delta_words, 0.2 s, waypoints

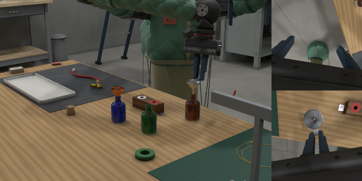R 198 365 1239, -12 97 -20, -85 1 53, 11. L 380 208 1357, 0 100 0, -100 0 5, 110. Camera 1349, -1 31 95, 100 2 0

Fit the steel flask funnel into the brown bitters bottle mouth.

R left 1 down 6 close 11 L right 0 tipaway 0
